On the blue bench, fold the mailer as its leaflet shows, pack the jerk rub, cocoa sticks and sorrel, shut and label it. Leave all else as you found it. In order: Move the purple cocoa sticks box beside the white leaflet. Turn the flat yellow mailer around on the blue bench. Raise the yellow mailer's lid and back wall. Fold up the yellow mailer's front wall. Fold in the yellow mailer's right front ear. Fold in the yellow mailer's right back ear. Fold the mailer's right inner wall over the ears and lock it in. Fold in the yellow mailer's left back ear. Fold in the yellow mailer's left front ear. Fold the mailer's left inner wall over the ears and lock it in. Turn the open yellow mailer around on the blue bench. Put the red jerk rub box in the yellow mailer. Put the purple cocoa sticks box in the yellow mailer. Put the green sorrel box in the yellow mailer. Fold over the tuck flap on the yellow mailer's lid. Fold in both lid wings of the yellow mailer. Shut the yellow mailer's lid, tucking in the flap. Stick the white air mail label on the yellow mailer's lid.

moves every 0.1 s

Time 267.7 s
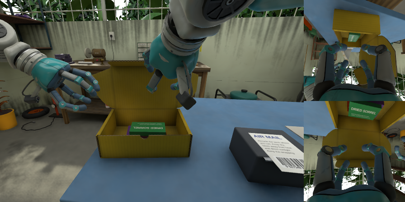C522 R511514325485564576421446529054t500468623i532500623m500535623r471500622e586471291 L458526333575564514442555561049t500531623i532500623m500469623r469500623e382507265 E500522

R552501502490478496500 L470476513499486505500
R552502505491477496500 L482475522499488504500
R553501506492476496500 L491472530499489504500
R553502507492476496500 L498473533499490503500
R541500513495478498500 L501481524500493502500
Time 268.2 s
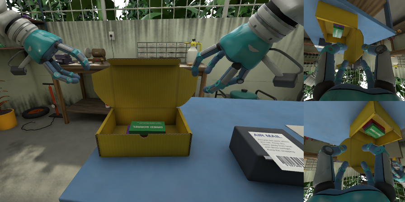C522 R538515327462575553411454501052t500468623i532500623m500533623r468500623e622461273 L451512347567569528428551546050t500531623i531500623m500468623r469500623e381496270 E500522

R525498519499479501500e517484481
R517497523500480502500
R513496526502480502500
R509496528503480503500e498519506
R506496530503480503500e495534510 Le500500500
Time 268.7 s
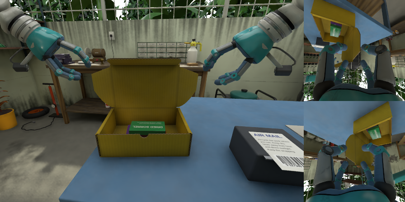C522 R545513341441572537419451468052t500468623i532500623m500533623r468500623e626460269 L451511348566570529427551545050t500531623i531500623m500468623r469500623e382495271 E500522

R503496522502484503500e494530510
R501497509501492502500e497515503
hold
R500498498501500500500
hold
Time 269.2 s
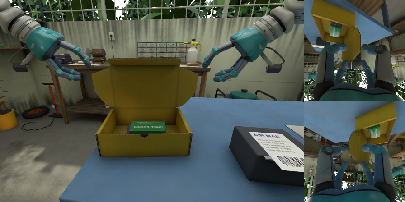C522 R546512346436570532424449459052t500468623i532500623m500533623r468500623e625468271 L451511348566569529427551545050t500531623i531500623m500468623r469500623e382495271 E500522

R496503502t500505500i494500500m500495500r504500500 L503502502t500496500i496500500m500504500r504500500
R488509507500499500500 L508509505500499500500
R482514511i494500500m500495500r504500500 L512514507500498500500t500496500i496500500m500504500r504500500
R479515512t500505500i494500499m500495500r504500500 L513516507500497500500t500496500i496500500m500504500r504500500
R480514512500499500500i494500499m500495500r504500500 L513516507500497500500t500496500i496500500m500504500r504500500
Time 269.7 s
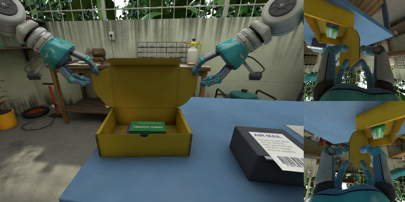C522 R538519351435570531425449458040t500474623i525500623m500527623r473500623e619472276 L456518351565570531425551543040t500526623i526500623m500473623r473500623e386497273 E500522

R480514511t500504500i495500500m500495500r504500500 L512515507t500496500i496500500m500504500r504500500
R485511509t500504500i495500500m500495500r504500500 L509511505500498500500t500496500i496500500m500504500r504500500
R492504504t500499500i496500500m500495500r504500500 L506505502t500501500i496500500m500504500r504500500
Rt500498500i495500500m500495500r504500500 Li496500500m500504500r504500500
Rt500498500i495500500m500495500r504500500 L500498498i495500500m500504500r504500500
